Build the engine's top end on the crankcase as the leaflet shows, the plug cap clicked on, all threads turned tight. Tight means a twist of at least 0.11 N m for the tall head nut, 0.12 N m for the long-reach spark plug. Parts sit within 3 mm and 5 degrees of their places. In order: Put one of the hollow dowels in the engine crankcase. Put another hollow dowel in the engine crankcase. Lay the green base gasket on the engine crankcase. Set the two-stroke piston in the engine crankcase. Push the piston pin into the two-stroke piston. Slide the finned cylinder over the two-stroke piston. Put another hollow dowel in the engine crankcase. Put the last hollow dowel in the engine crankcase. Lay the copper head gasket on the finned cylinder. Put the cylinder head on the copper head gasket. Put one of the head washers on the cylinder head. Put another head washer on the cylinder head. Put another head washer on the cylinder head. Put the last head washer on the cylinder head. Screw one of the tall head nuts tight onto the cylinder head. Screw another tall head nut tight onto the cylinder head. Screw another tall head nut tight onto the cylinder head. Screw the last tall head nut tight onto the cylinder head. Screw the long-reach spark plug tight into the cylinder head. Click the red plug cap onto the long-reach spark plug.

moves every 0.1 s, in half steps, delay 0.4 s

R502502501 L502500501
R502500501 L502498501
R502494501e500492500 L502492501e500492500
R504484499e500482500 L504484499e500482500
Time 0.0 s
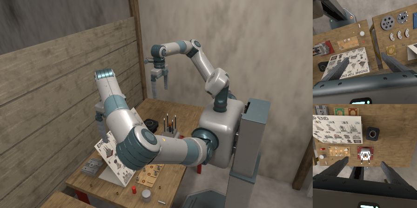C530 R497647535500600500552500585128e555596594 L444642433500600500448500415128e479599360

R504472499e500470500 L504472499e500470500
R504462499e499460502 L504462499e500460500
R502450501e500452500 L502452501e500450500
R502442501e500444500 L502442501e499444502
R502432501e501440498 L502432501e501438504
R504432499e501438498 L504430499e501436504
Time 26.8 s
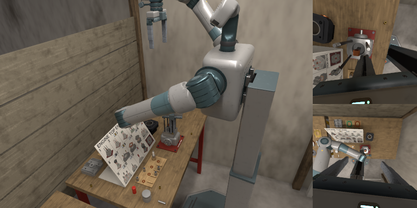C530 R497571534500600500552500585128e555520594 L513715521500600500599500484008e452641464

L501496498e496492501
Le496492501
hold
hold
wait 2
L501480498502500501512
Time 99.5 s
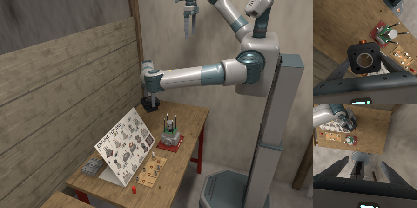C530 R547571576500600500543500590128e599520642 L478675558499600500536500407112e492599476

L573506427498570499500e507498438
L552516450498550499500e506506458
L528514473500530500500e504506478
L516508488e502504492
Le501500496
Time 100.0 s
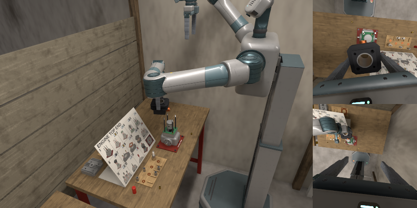C530 R547571576500600500543500590128e599520642 L496671539500600500476500403112e492596456

hold
hold
hold
L524494490
L543494481
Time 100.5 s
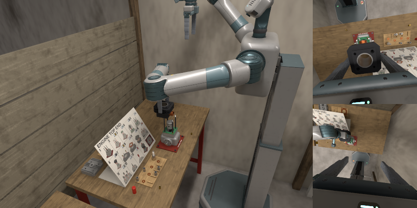C530 R547571576500600500543500590128e599520642 L500674535500600500459500409112e493597451

L555496476
L552498477
L538500484
hold
L511502497
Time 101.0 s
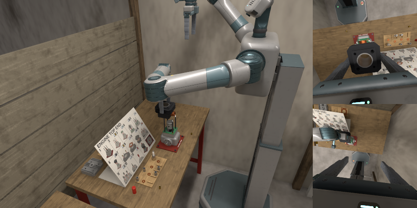C530 R547571576500600500543500590128e599519642 L504674533499600500459500409112e493597450

L504506499
L504510499
L504510499
hold
hold
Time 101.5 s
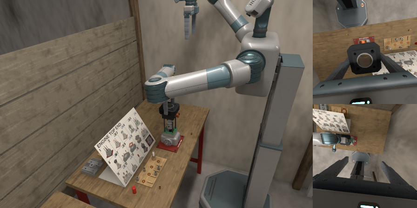C530 R547571576500600500543500590128e599519642 L509675531500600500459500409112e494598448

L502496501
hold
hold
hold
L504508499e499500502
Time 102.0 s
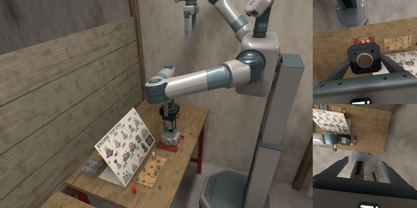C530 R547571576500600500543500590128e599519642 L509678531500600500459500409112e494600448

L504522499e500506506
L504532499
L502536499
L502532499
L502526499
L502520501
L502522501
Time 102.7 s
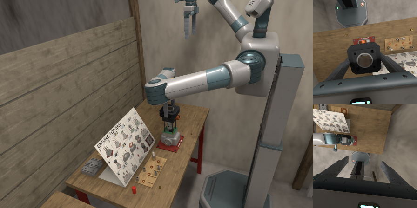C530 R547571576500600500543500590128e599520642 L509681531500600500459500409112e494601448

L502534499
L502552499
L504566499
L504568499
L502552501
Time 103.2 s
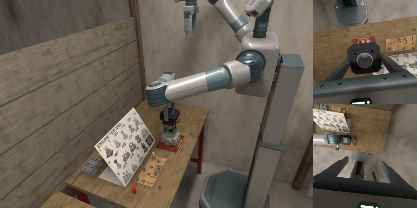C530 R547571576500600500543500590128e599520642 L509687531500600500459500409112e494604449

L502530501
L502516501
L502512499
L502512499
L502510499
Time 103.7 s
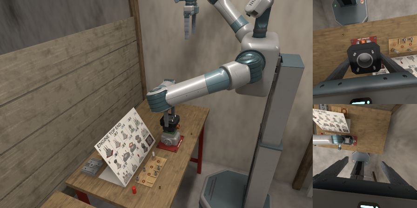C530 R547571576500600500543500590128e599520642 L509700531500600500459500409112e495612450

L502506499
hold
hold
hold
L502504499498500499516
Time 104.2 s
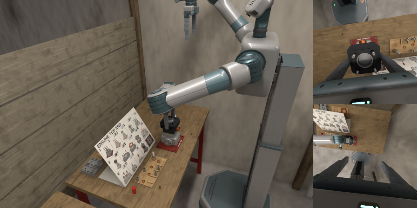C530 R547571576500600500543500590128e599520642 L509704531500600500459500409112e496614450

L502500499
hold
L502500499500500500500
hold
hold
hold
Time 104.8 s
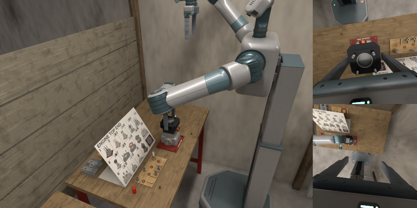C530 R547571576500600500543500590128e599520642 L509704531500600500459500409128e496614450

hold
L502482501
L502458501
L501424498
L501398490e490434485
L496386470
L491390443
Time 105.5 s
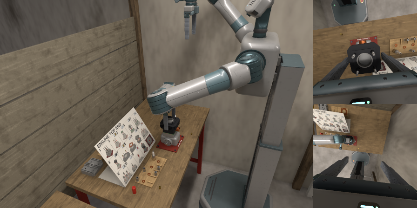C530 R547571576500600500543500590128e599520642 L509703531500600500459500409128e496614450

L482422410
L477462383498498499500
L473500368500492500500
L470524363500486500460
L471538361500482500460
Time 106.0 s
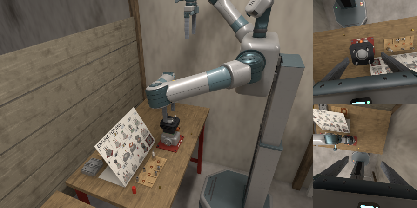C530 R547571576500600500543500590128e599520642 L508684526500600500459500409128e495603445

L471542361498480499460
L471546361498478499460e570500385
L471546361498478499460e572494392
L470546363500478500480e574490398
L471546361500478500500
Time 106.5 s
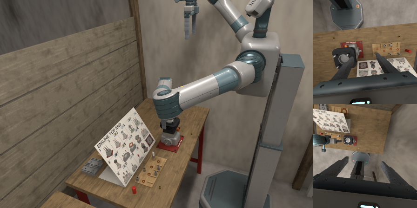C530 R547571576500600500543500590128e599520642 L502684501500600501465501406088e504600420

L471546361499478502500
L471546361499480502500
L470550365499480502500
L472558370500480500500
L474574378500478500500
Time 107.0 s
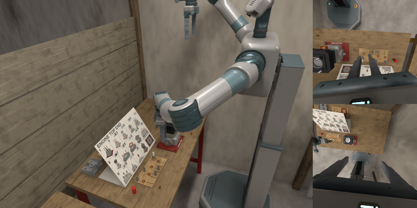C530 R547571576500600500543500590128e599520642 L497693474501600500479500402028e518599399

L476588387498478499500
L479606405498480501500
L483618420499480502500
L489626443499480502500
L494624463499482502500e473540530
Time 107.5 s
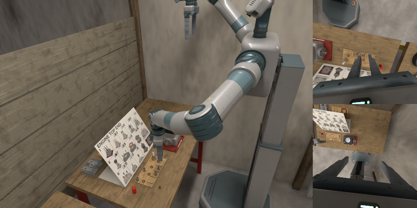C530 R547571576500600500543500590128e599520642 L491704449501600501493501400028e531598386

L500606479499486502500e470538533
L501582490499490502500
L501550496
hold
hold
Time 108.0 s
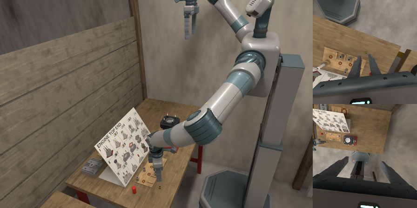C530 R547571576500600500543500590128e599520642 L488727436501600500506500400028e531604387

hold
hold
L502516499
L503532497
L503542497
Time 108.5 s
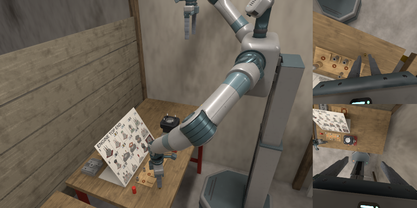C530 R547571576500600500543500590128e599520642 L488735435500600500510500400028e528608390

L502540499
L504528499
L502516499
hold
hold
hold
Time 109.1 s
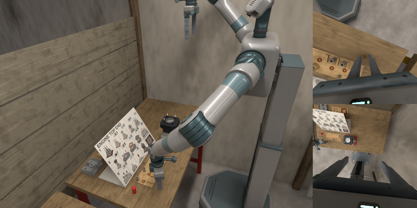C530 R547571576500600500543500590128e599520642 L488740435500600500510500400028e527610392

L502500501500500500472
hold
hold
hold
hold
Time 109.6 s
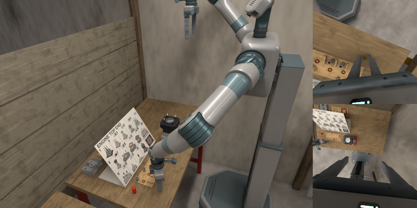C530 R547571576500600500543500590128e599520642 L488742435500600500510500400028e526612393

hold
L503480503
L506460510500498500500
L512438537500492500500
L522426569500486500500
L531418598500482500500
L536416614500480500500
L538416623500480500500e473486523
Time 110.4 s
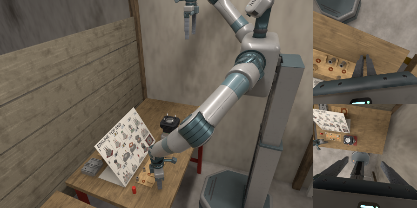C530 R547571576500600500543500590128e599520642 L488741435500600500510500400011e527610392

L539416625500480500500
L539416625500480500500
L540416624500478500500
L540416624500478500500
L540414624500478500500
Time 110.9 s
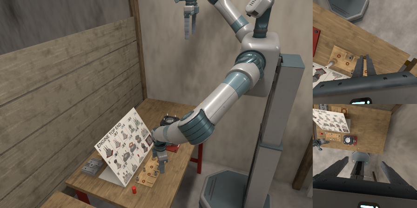C530 R547571576500600500543500590128e599520642 L493725452500600500521500402011e526607392

L540414624500480500500
L539416625501480498500e440496581
L539416625501480498500e437492590
L541416626501478498500e436490600
L542416624500478500500e439488607
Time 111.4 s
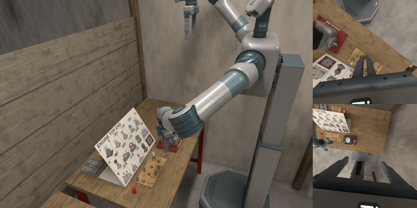C530 R547571576500600500543500590128e599520642 L500709476499600500534500406011e518607401

L540418624500478500500e441486614
L540426622500480500500
L536440614500482500500
L530474585500486500500
L518506555500488500500
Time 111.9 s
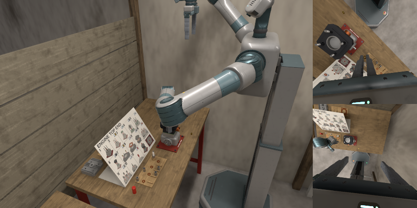C530 R547571576500600500543500590128e599520642 L507693500500600500547500412011e506605418

L511522526
hold
hold
L502504501502500501500
hold
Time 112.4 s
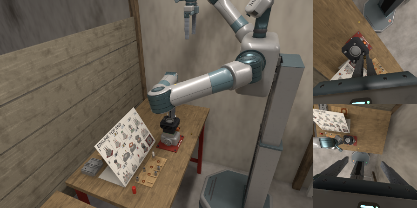C530 R547571576500600500543500590128e599520641 L512683520500600499557499418011e497605438

hold
L502504499
L502508499
L502514499
L502522501
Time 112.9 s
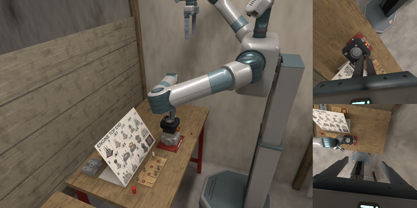C530 R547571576500600500543500590128e599520642 L513685521500600500559500419011e497606439

L502526501
L502528501
L502530501
L502530501
L502532499
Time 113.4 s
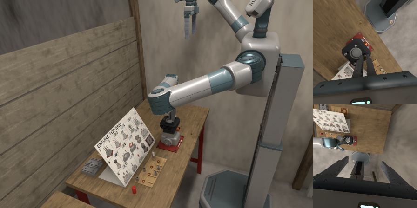C530 R547571576500600500543500590128e599520642 L513687521500600500558500419011e497607439

L502536499
L502536499
L502530499498500499510
L502522499500500500505
L502506501
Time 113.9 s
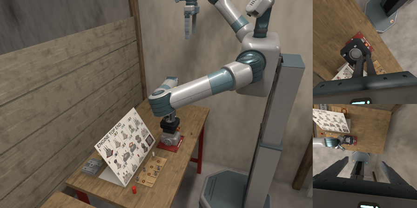C530 R548571576500600500543500590128e599520642 L513691521500600500558500419012e498610439

L504490499
L504480499
hold
hold
hold
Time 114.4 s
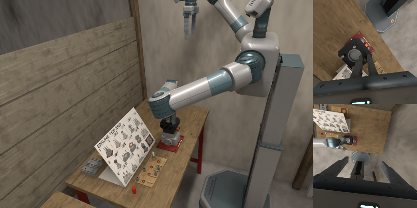C530 R547571576500600500543500590128e599520642 L513695521500600500558500419017e498612439

L502498501
L502498501500500500492
hold
hold
hold
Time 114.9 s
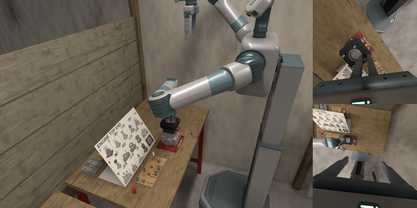C530 R547571576500600500543500590128e599520642 L513693521500600500558500419017e498611439

L502504501
L502512499
L502518499e499500502
L502524499e501506504
L502528499
L502530499
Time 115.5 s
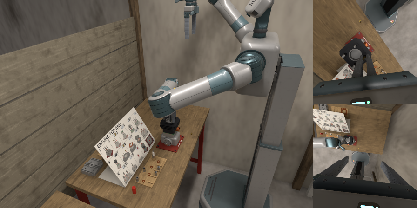C530 R547571576500600500543500590128e599520642 L513693521500600500558500419011e498611439

L502522501
L502520501
L502520501
hold
hold
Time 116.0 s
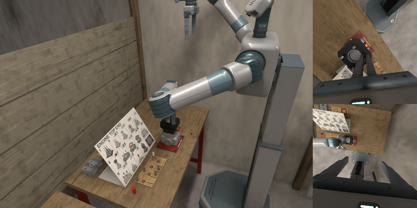C530 R547571576500600500543500590128e599520642 L513697521500600500558500419012e498612439

hold
hold
hold
L502506499
L502492499500500500506
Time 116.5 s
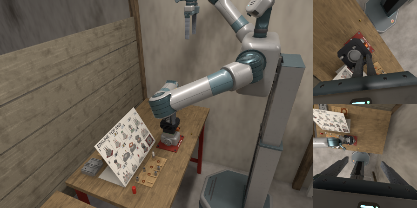C530 R548571576500600500543500590128e599520642 L513697521500600500558500419011e498612440

L502490499
hold
L504492499
L504494499
L502488501
L500482500
L500484500
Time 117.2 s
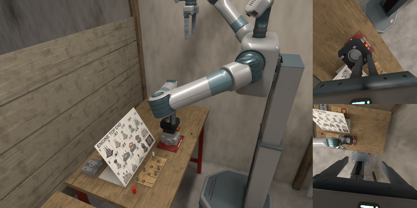C530 R547571576500600500543500590128e599520642 L513696521500600500558500419017e498612440

hold
hold
hold
L502500499500500500491
hold
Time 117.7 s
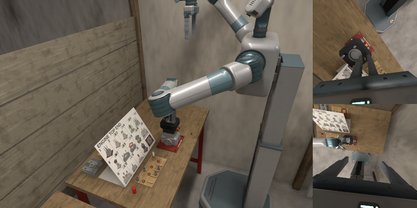C530 R547571576500600500543500590128e599520642 L513693521500600500558500419017e498611439

hold
hold
L502502501
L502508501
L502514501
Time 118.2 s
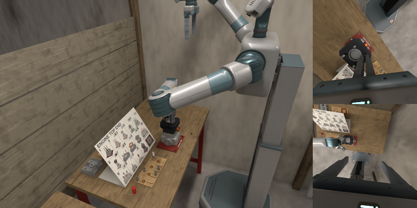C530 R547571576500600500543500590128e599520642 L513693521500600500558500419008e498610439

L502522501
L502528501
L502530501
L502532501
L502532501
L502536501
L502536501500500500500
hold
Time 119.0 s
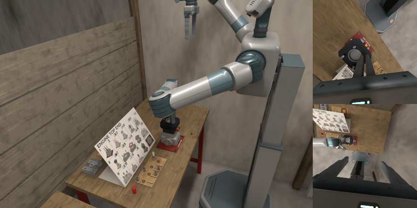C530 R548571576500600500543500590128e599520642 L513695521500600500558500419008e498611439

hold
hold
L502516499
L502500499
L502496499
L502494501
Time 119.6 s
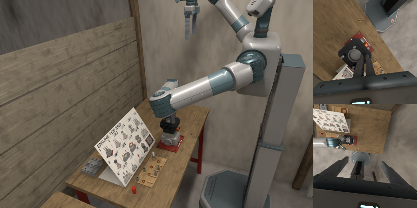C530 R548571576500600500543500590128e598520642 L513695521500600500558500419008e498612440

hold
hold
hold
L502496501
hold
hold
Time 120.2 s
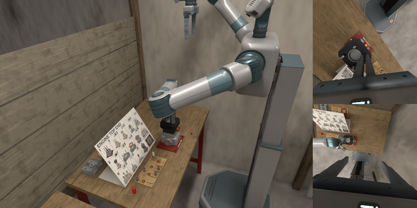C530 R547571576500600500543500590128e599520642 L513695521500600500558499419008e498612439

L502480501500500500512
L504460501
L518438511500502500500e489464516
L537430525500504500500e484462533
L566448546500506500500e481478567
L590474565500506500508
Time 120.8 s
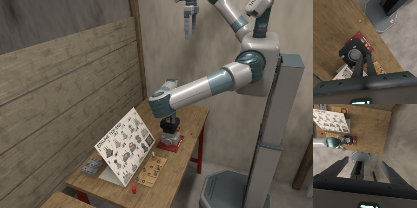C530 R547571576500600500543500590128e599520642 L513694521500600500558500419020e498611439

L607502578500508500500
L614516582500508500500
L614534582500508500500
L609552577500508500500
L597576569500508500500
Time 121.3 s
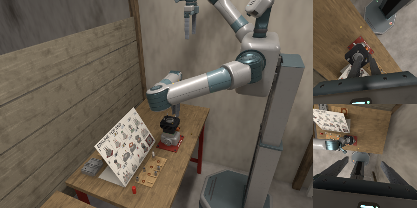C530 R547571576500600500543500590128e599520642 L520683527500600500556500417028e495606447

L583598559500508500500
L563618543500508500500e531582567
L543630531502508501500
L526640518502508501500
L514644508
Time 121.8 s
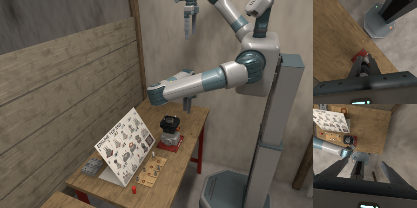C530 R547571576500600500543500590128e599520642 L541690543500600500552500415028e495616472

L508640502
L504632499
L502608499
L502582499
L501550498
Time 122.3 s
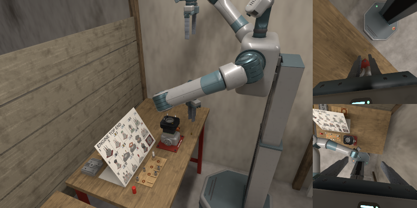C530 R547571576500600500543500590128e599520642 L549714549500600499548500412028e501632481

hold
L502512499
hold
hold
hold
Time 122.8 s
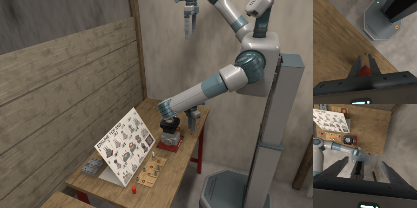C530 R547571576500600500543500590128e599520642 L549734549500600500547500412028e507643480

L502516499
L504532499
L504542499
L502542501
L502530501
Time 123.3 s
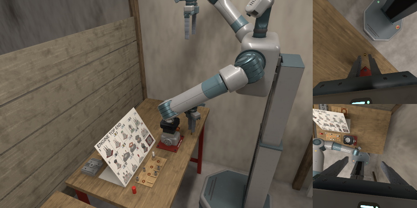C530 R547571576500600500543500590128e599520642 L549735549500600500547500412028e507644480

hold
hold
hold
hold
L501500498500500500472
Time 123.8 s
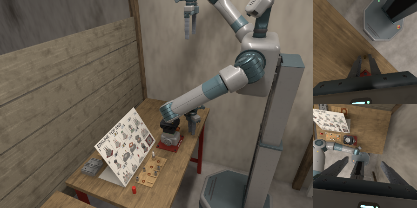C530 R547571576500600500543500590128e599520642 L550742549500600500547500412028e509647480

hold
hold
hold
hold
hold
L502484499
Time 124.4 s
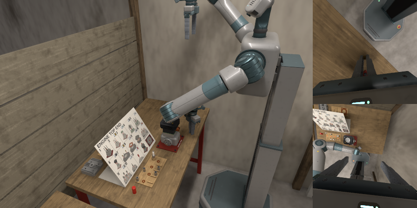C530 R547571576500600500543500590128e599520642 L550742549500600500547500412011e509647480

L502462499
L502428501
L502402501e468446503
L502380501
L501368498498502499500
L495360496498504499500
L489360495498506499500
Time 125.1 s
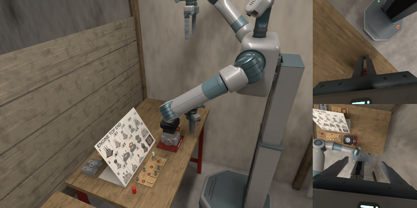C530 R547571576500600500543500590128e599520642 L550738549500600500547500412011e508645480

L473362492500506500500
L458368488500506500500
L435380486500508500500
L418392483498508499500
L398412479498508499500
